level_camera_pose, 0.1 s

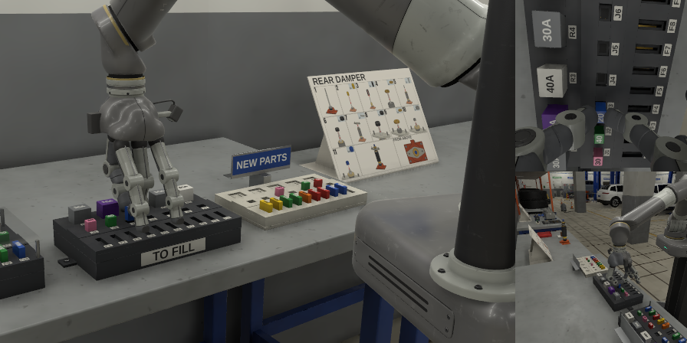R -193 373 1033, 3 100 -4, 62 -5 -78, 4, tips 0 -15 175, 30 95 176, 0 12 177, -30 95 176. Camera 1317, 1 29 96, 100 -4 0
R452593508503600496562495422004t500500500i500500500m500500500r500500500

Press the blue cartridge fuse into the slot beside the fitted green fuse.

R452594508503600496562495422000t500533480m500451465
